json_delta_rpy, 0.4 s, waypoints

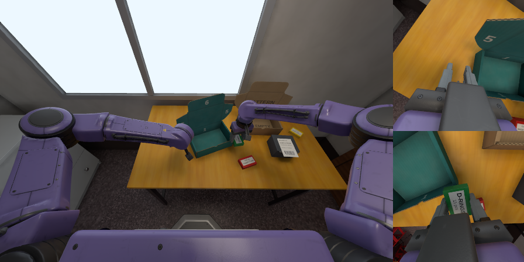R 532 -219 868, -1 -1 -100, 16 -99 1, 51. L 502 98 900, 50 20 -84, 37 -93 0, 29. Base. Head 0 52. Camera 126 0 1455, 62 0 -79, 0 -100 0

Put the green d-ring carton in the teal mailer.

{"right": {"position": {"x": 67.8, "y": 91.7, "z": -5.4}, "rotation": {"roll": 0.7, "pitch": -0.5, "yaw": 12.7}, "grip": 0.52}, "left": {"position": {"x": 0.0, "y": -0.1, "z": 0.0}}}
